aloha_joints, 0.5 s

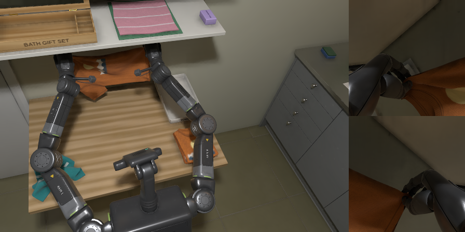R joints 130 22 -78 55 -148 41 -127, 847 -171 373, 84 0 -54, 54 0 84, 0, tips 16 47 121, 22 60 126, 5 58 125, -13 53 122, -28 55 109. L joints 130 25 -78 55 35 -39 49, 849 199 372, 84 0 -54, -54 0 -84, 0, tips 16 -45 122, 20 -60 125, 4 -59 125, -13 -53 122, -27 -56 109. Torso joints 86. Base. Camera -260 124 1244, 58 -26 -77, -31 -95 9
[2.277, 0.432, -1.360, 0.951, 0.619, -0.682, 0.862, 0.00, 0.016, -0.045, 0.122, 0.020, -0.060, 0.125, 0.004, -0.059, 0.125, -0.013, -0.053, 0.122, -0.027, -0.056, 0.109, 2.274, 0.382, -1.353, 0.955, -2.587, 0.724, -2.222, 0.00, 0.016, 0.047, 0.121, 0.022, 0.060, 0.126, 0.005, 0.058, 0.125, -0.013, 0.053, 0.122, -0.028, 0.055, 0.109, 0.086, 0.000, 0.000, 0.000]

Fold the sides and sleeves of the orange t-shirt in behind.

[2.239, 0.534, -1.348, 1.177, 0.593, -0.811, 0.929, 0.00, 0.019, -0.067, 0.111, 0.020, -0.043, 0.119, 0.004, -0.051, 0.122, -0.013, -0.053, 0.122, -0.027, -0.056, 0.109, 2.244, 0.481, -1.357, 1.172, -2.589, 0.845, -2.163, 0.00, 0.019, 0.067, 0.110, 0.021, 0.043, 0.119, 0.005, 0.050, 0.121, -0.013, 0.053, 0.122, -0.028, 0.055, 0.109, 0.086, 0.000, 0.000, 0.000]
